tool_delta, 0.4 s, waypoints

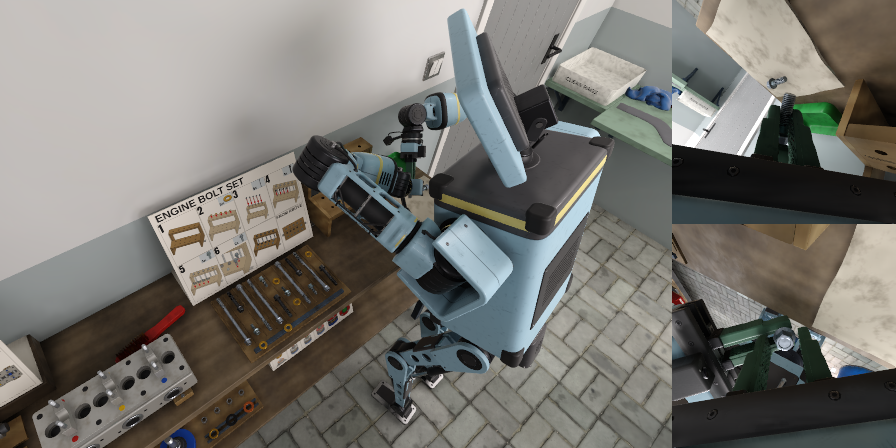R 301 857 925, 6 76 -64, 41 57 71, 30. L 302 877 905, 42 69 60, -91 31 28, 10. Base. Camera 1002, 5 76 65, 100 -7 0

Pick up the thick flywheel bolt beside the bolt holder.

R500500500500500500470 L500500500500500500490 B500500500
